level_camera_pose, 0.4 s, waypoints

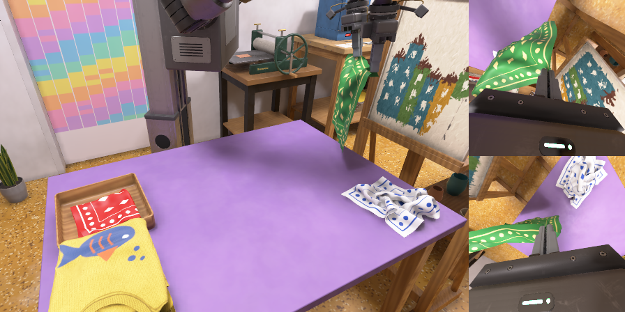R 379 208 805, 8 100 -1, -15 0 -99, 2. L 408 215 1009, 16 97 -19, 76 0 65, 2. Base. Camera 1335, 0 52 85, 100 0 0
R595552451508600499485500401002 L602554502516597481576500565002 B500500500

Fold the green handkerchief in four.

R595552451508600498484500401000 L602553502516597481576500565000
